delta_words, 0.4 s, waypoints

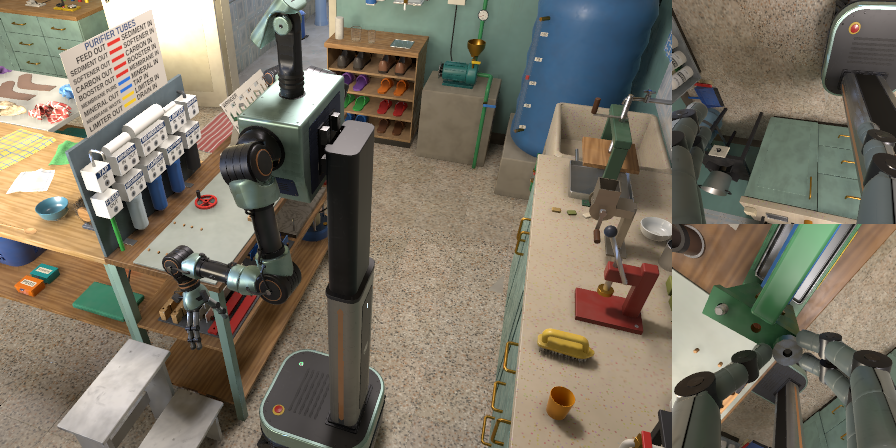R -248 1069 1998, 0 100 0, 93 0 37, 22, tips 0 -19 145, 12 19 146, -12 21 147. L -384 1216 1035, 29 92 -28, 38 16 91, 126, tips 0 75 145, 12 -74 147, -12 -74 147. Base. Camera 1293, -1 62 78, 100 1 0

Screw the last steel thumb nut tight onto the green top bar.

R left 20 up 29 near 30 tipaway 1 ccw 25 tipleft 1 open 13t500493501i500507501m500504500 L right 0 B500500500
